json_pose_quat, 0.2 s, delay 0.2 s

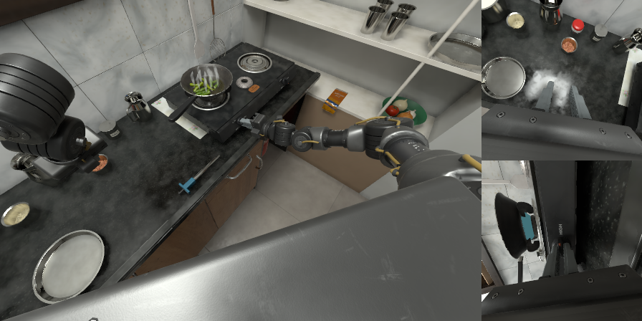R 670 -204 64, 78 52 -33, -18 -32 -93, 9. L 464 277 276, 38 33 -86, 65 -76 0, 31. Base. Head -17 58. Camera 117 -21 681, 51 -15 -85, -29 -96 0
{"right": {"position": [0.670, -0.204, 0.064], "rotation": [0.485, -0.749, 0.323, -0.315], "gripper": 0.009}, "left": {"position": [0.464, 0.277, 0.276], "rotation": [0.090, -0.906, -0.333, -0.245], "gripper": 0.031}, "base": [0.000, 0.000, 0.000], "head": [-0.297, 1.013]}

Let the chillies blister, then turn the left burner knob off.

{"right": {"position": [0.669, -0.203, 0.064], "rotation": [0.485, -0.751, 0.321, -0.314], "gripper": 0.007}}
